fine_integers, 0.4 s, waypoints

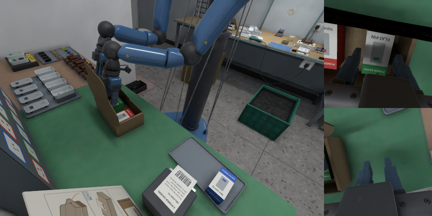R 508 -211 121, 35 0 -94, 0 -100 0, 25. L 529 -47 82, 21 0 -98, -1 -100 0, 61. Base. Camera 708 524 542, -49 -55 -67, -78 62 6
50756,-21130,12080,-30918,3,-5541,2541,52868,-4680,8245,31242,-151,3292,6132,0,0,0

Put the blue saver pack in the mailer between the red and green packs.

50728,-21115,12102,-30963,163,-5469,2541,52770,-4631,11608,31226,-208,3281,6132,-49,45,2
